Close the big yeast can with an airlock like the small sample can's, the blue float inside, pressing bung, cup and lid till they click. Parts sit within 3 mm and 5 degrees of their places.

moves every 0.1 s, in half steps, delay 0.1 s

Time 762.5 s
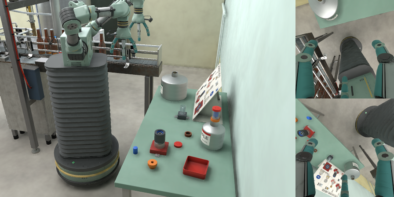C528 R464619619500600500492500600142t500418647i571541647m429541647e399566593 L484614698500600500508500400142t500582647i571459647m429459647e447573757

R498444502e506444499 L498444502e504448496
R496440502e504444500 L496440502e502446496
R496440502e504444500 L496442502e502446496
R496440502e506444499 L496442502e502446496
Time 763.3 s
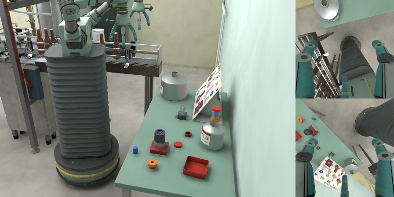C528 R464602619500600500492500600142t500418647i571541647m429541647e399548593 L484597698500600500508500400142t500582647i571459647m429459647e448555757

hold
hold
hold
hold
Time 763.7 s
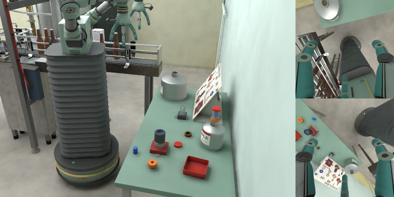C528 R464601619500600500492500600142t500418647i571541647m429541647e399547593 L484596698500600500508500400142t500582647i571459647m429459647e448554757

hold
R496496502 L496496504 B501497498
B504492494
B507485489
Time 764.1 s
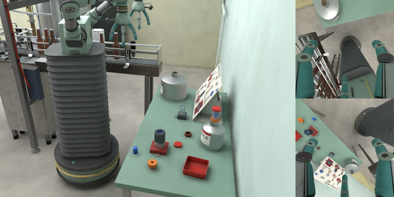C528 R464601618500600500493500600142t500418647i571541647m429541647e399547591 L484596697500600500507500400142t500582647i571459647m429459647e449554756

B510478484
B512471479
B515465475
B517460471
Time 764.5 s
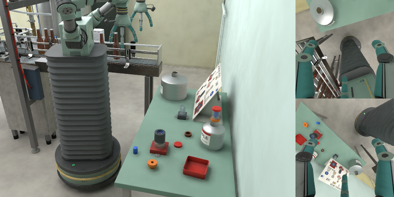C528 R465601605500600500498500600142t500418647i571541647m429541647e398547583 L488596683500600500502500400142t500582647i571459647m429459647e455554745

B519455467
B521450463
B523446460
B524443458
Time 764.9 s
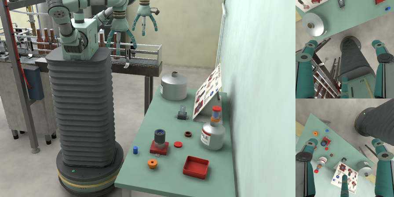C528 R462601573500600500509500600142t500418647i571541647m429541647e393547557 L495596648500600500491500400142t500582647i571459647m429459647e470554711

B525440456
B526437454
B527435453
B527435453
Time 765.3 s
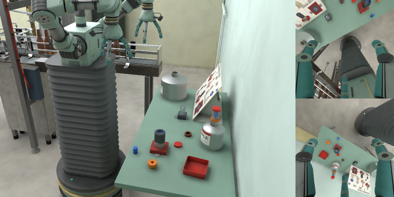C528 R457601541500600500521500598142t500418647i571541647m429541647e388547537 L498596612500600500480500402142t500582647i571459647m429459647e479554683

B526435453
B526436453
B526437454
B525439456
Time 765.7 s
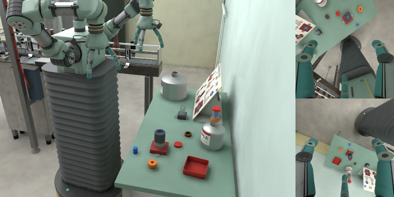C528 R443601500500600500535500594142t500418647i571541647m429541647e373547504 L495596564500600500465500406142t500582647i571459647m429459647e487554633

B524442458
B523446460
B521450463
B519455467
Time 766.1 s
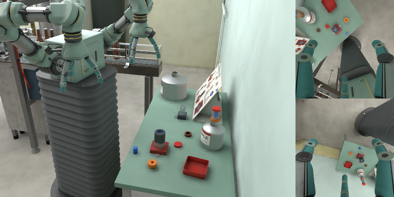C528 R431601473500600500545500589142t500418647i571541647m429541647e363547487 L488596531500600500455500411142t500582647i571459647m429459647e489554605

B517460471
B515466475
B512472479
B509479484
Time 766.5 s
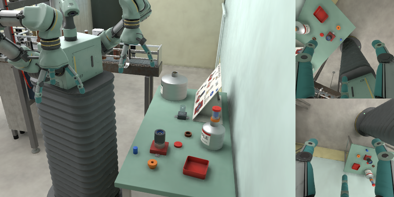C528 R419601454500600500552500585142t500418647i571541647m429541647e351547472 L481596507500600500448500415142t500582647i571459647m429459647e487554579

B507485489
B504491494
hold
hold
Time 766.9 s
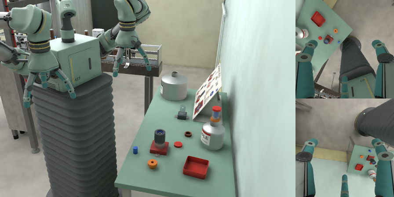C528 R414601447500600500554500584142t500418647i571541647m429541647e346547466 L478596499500600500446500416142t500582647i571459647m429459647e486554568

hold
hold
hold
hold
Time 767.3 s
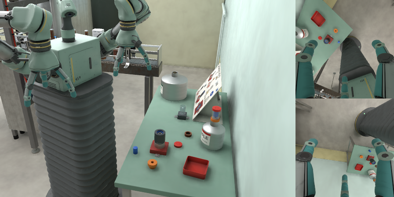C528 R415601448500600500554500584142t500418647i571541647m429541647e347547466 L478596499500600500446500416142t500582647i571459647m429459647e486554567

hold
hold
hold
R499496506 L507532509t500497500i497502500m503502500
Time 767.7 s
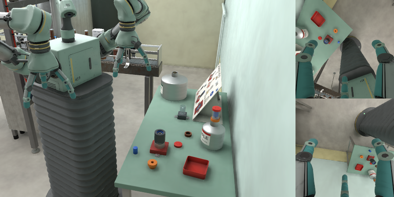C528 R415601447500600500554500584142t500418647i571541647m429541647e346547466 L478596499500600500446500416142t500582647i571459647m429459647e486554567

L515570508t500488500i490506500m510506500
L525608509t500488500i490506500m510506500
L531624509t500490500i490505500m510505500
L533632511t500494500i490505500m510505500
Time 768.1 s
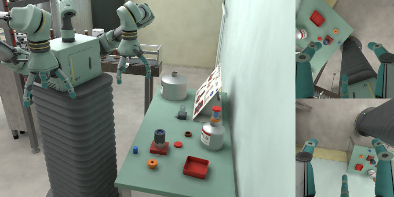C528 R414601448500600500554500584142t500418647i571541647m429541647e346547466 L481607500500600500446500416125t500570647i561465647m439465647e491558568

L532634513t500495500i490506500m510506500
L532636515t500495500i491506500m509506500
L530636515t500494500i491506500m509506500
L532636513t500493500i490506500m510506500
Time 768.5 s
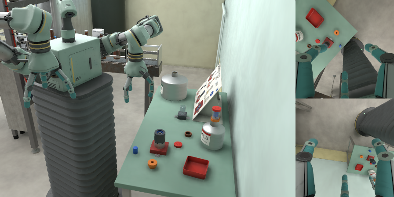C528 R414601448500600500554500584142t500418647i571541647m429541647e346547466 L487632501500600500446500416100t500562647i549472647m451472647e503574570

L532636513t500492500i490506500m510505500
L533636511t500491500i491505500m509505500
L534636513t500491500i496502500m504502500e533598505
L532636513t500491500i497502500m504502500
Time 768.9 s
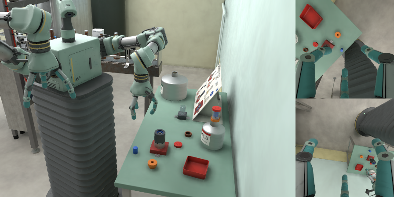C528 R414601448500600500554500584142t500418647i571541647m429541647e346547466 L492654502500600500446500416078t500552647i538478647m462478647e509588571

L532636513t500490500
L532636513t500491499i485508497m514508497
L532634513t500498500i499500500m501501500
L532636513t500499500i502499500m498499500
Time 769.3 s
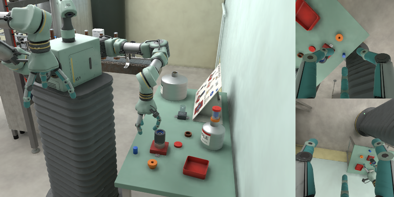C528 R414601448500600500554500584142t500418647i571541647m429541647e346547466 L497676504500600500446500416059t500542647i530482646m470482646e513604571

L534636513
L532636513
L531634511
L525624509
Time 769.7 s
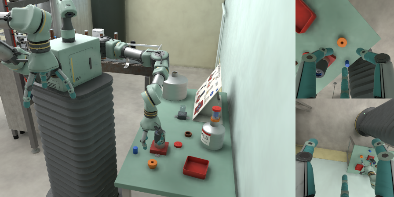C528 R414601448500600500554500584142t500418647i571541647m429541647e346547466 L502695505500600500446500416067t500542647i536479646m464479646e513614572

L519612508
L511586507
L504562504
L500534504
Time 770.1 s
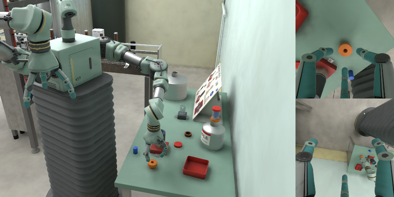C528 R415601448500600500554500584142t500418647i571541647m429541647e346547466 L505713506500600501446500416067t500542647i536479646m464479646e511627571

hold
hold
hold
hold
hold
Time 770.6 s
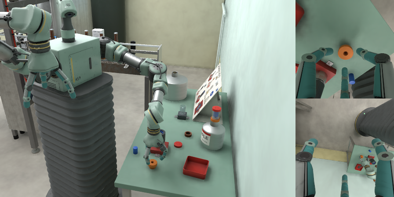C528 R414601448500600500554500584142t500418647i571541647m429541647e346547466 L505716506500600500446500416067t500542647i536479646m464479646e511630571

hold
L498494504
hold
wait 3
L498514502
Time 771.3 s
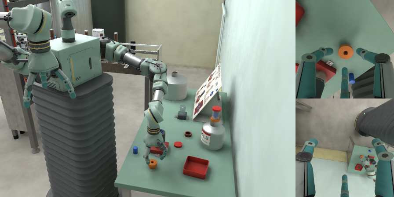C528 R414601448500600500554500584142t500418647i571541647m429541647e346547466 L505716506500600500446500416067t500542647i536479646m464479646e511630571

L498528500
L498538498
L498532496
L498522498
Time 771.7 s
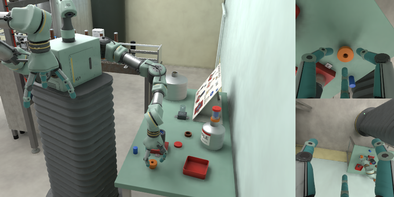C528 R414601448500600500554500584142t500418647i571541647m429541647e346547466 L505721506500600500446500416067t500542647i536479646m464479646e509633570

hold
hold
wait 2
L498500502t500495500i496502500m504502500
L498504502
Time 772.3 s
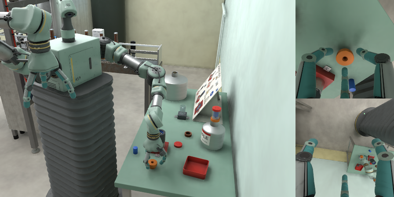C528 R414601448500600500554500584142t500418647i571541647m429541647e346547466 L505723505500600500446500416067t500542647i536479646m464479646e508634570

Lt500495500i496502500m504502500
Lt500494500i496502500m504503500
Lt500494500i496502500m504503500
Lt500494500i496502500m504503500
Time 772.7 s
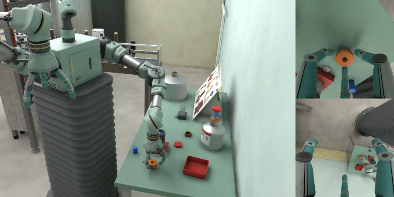C528 R414601448500600500554500584142t500418647i571541647m429541647e346547466 L505723505500600500446500416057t500536647i532482647m468482646e508635570

Lt500494500i496502500m504502500
Lt500494500i496502500m504502500
Lt500494500i496502500m504502500
Lt500499500i499501500m499500500
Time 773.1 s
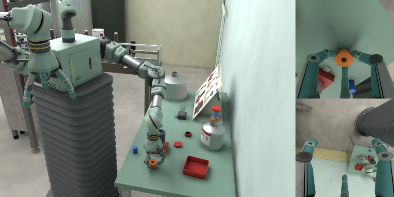C528 R414601448500600500554500584142t500418647i571541647m429541647e346547466 L505724505500600500446500416045t500528647i527484647m473484647e508635570

Lt500485494i481511492m519511492
L500496504t500471484i465521477m536521477
L501480506t500461474i455526463m546526462
L501458510t500462475
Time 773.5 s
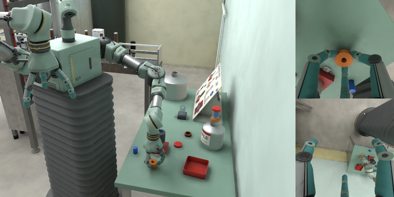C528 R414601448500600500554500584142t500418647i571541647m429541647e346547466 L505723505500600500446500416040t500525646i525485646m475485646e508635570

L505430524t500464476
L508408539t500465477i457527464
L513394561t500465478e547432563
L514386577
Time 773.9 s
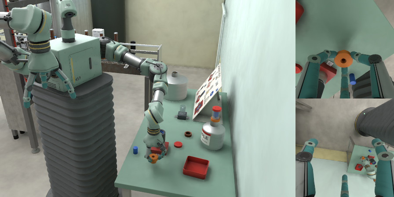C528 R414601447500600500554500584142t500418647i571541647m429541647e346547466 L506713509500600500446500416039t500524645i524484645m475485646e514626576

L518386591
L519390601
L522406612
L525428624
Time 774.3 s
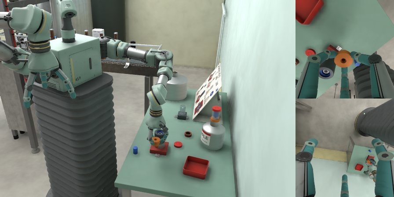C528 R415601448500600500554500584142t500418647i571541647m429541647e346548466 L509698521500600500446500416039t500524645i524484645m475485646e520617587

L528450634
L529466642
L529476644
L530480646
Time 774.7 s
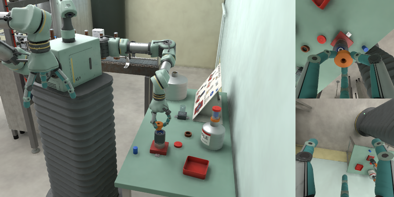C528 R414601448500600500554500584142t500418647i571541647m429541647e346548466 L513688540500600500446500416039t500524645i524484645m475485646e525609607

L530480646
L530480646
L530480646
L530480646
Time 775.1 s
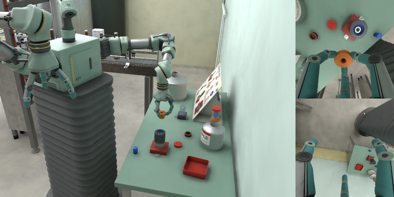C528 R415601448500600500554500584142t500418647i571541647m429541647e346548466 L519685566500600500446500416039t500524645i524484645m475485646e523605637

L529480644
L529480644
L529482644500500500500
L529482644
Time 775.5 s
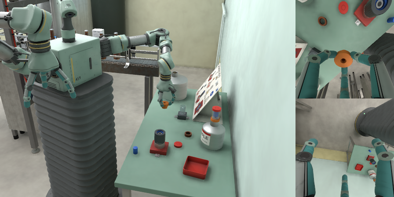C528 R415601448500600500554500584142t500418647i571541647m429541647e346548466 L524682586500600500446500416039t500524645i524484645m475485646e517604654

L529480644
L529480644
L529480644
L529480644
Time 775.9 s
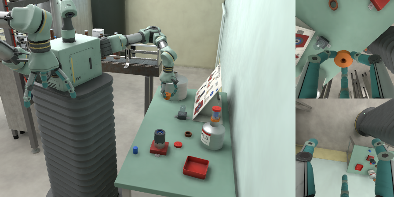C528 R415601448500600500554500584142t500418647i571541647m429541647e346548466 L529679609500600499446499416039t500524645i524484645m475485646e505606674

L527480644
L529480644t500466479i458528464m545526462
L529480644
L529480644
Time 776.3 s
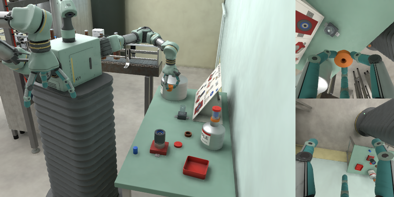C528 R415601448500600500554500584142t500418647i571541647m429541647e347548466 L534677632500600499446499416039t500524645i525484645m475485646e491611688

L529480644
L527480644e453522527
L527480644e460518522
L527480642e471516515
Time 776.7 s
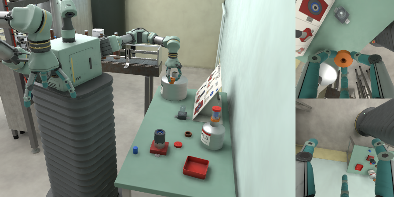C528 R415601448500600500554500584142t500418647i571541647m429541647e347548466 L540674658500600499446499416039t500524645i525484645m475484646e479616696

L529480642
L529480642
L529480642
L527480642
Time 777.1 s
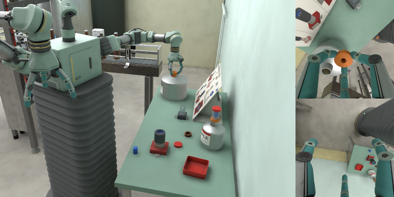C528 R415601448500600500554500584142t500418647i571541647m429541647e347547466 L545671681500600499446499416039t500524645i525485645m475484646e477616697

L524480632
L522482616
L518484589
L513488563
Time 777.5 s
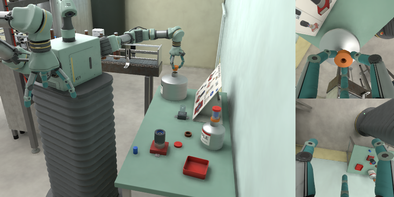C528 R415601448500600500554500584142t500418647i571541647m429541647e347547466 L549669699499600499446499416039t500524645i525485645m475484646e479614696

L506490536
hold
hold
hold
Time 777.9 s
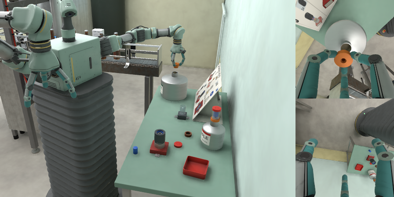C528 R415601448500600500554500584142t500418647i571541647m429541647e347547466 L551668708500600500446499416039t500524645i525485645m475484646e482612694

hold
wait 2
L496496496
Li456526464
L496496496
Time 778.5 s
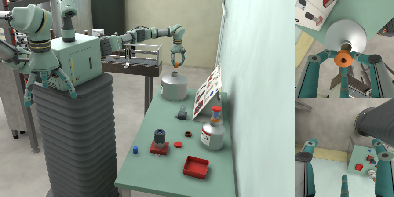C528 R415601448500600500554500584142t500418647i571541647m429541647e347547466 L551668707500600500446500416039t500524645i525484645m475484646e482612694

hold
hold
hold
L491518493
L489538487502500498500e485514508
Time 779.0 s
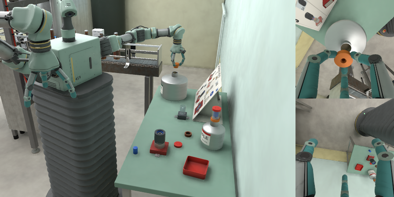C528 R415601448500600500554500584142t500418647i571541647m429541647e347547466 L551668707500600500446500416039t500524645i525484645m475485646e482613695

L487542487e483518508
L491532491
L495518494
L496514498
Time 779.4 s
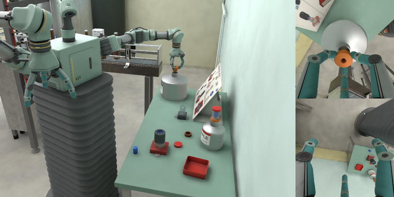C528 R415601448500600500554500584142t500418647i571541647m429541647e347547466 L550674706501600501446501416039t500524645i525484645m475485646e480615696

L496518498
L496522500
L496526500
L498526500
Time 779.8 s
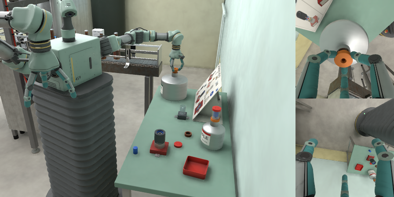C528 R415601448500600500554500584142t500418647i571541647m429541647e347547466 L550678706501600501446501416039t500524645i525484645m475485646e479615696

L498528498
L498528498
L496528500
L496534500
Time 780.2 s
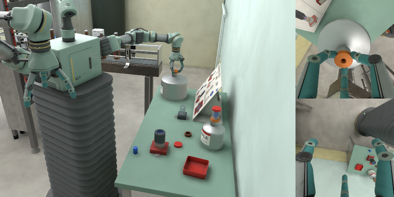C528 R414601448500600500554500584142t500418647i571541647m429541647e347547466 L550681705501600501446502416039t500524645i524484645m475484645e480615696

L496536502t500465477i457527465m544526465
hold
hold
hold
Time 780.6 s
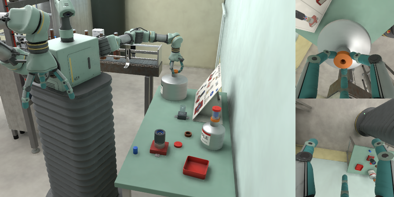C528 R414601447500600500554499584142t500418647i571541647m429541647e347547466 L550682705502600501446502416039t500522644i524482645m474483645e481615695

hold
hold
L498520504
L498508504
R507496505 L498500504
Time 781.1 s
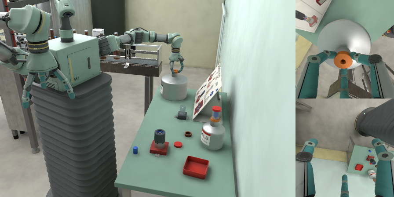C528 R414601447500600500554500584142t500418647i571541647m429541647e347547466 L550681705502600501445502416039t500523644i524483645m474484645e481615695

L498494504
L498492502
hold
hold
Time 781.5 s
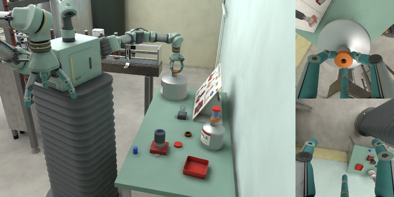C528 R415601448500600500554500584142t500418647i571541647m429541647e347547466 L550681705501600501445501416039t500524645i524484645m474485645e480615696

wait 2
L496498500t500472485i465522477m536521477
Lt500490496i487508495m514508495
Lt500501500i500500501m500500501
L496494500t500502500i501499500m499499500
L496478500t500502500i502499500m498499500
L498460496500498500500t500503500i502499500m497498500
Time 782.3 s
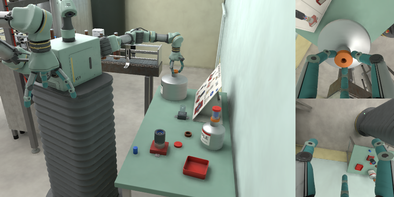C528 R415601448500600500554500584142t500418647i571541647m429541647e347547466 L550680706501600501446501416045t500527645i527482646m472484646e480615696

L501444470500492500500t500512501i508497500m492496500
L503440437500486500500t500512501m494497500
L507460399500480500500i505498501
L509486374500478500500i502500500
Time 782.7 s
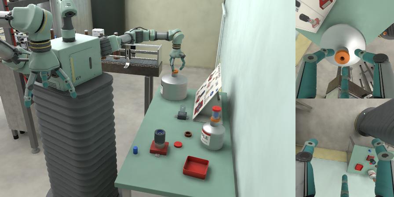C528 R415601448500600500554500584142t500418647i571541647m429541647e347547466 L550673700501600501449501414062t500538646i533480646m466481646e479614696

L511514362500478500500
L511532360498478500500m500500501
L511544362498476500500
L509548362498476500500
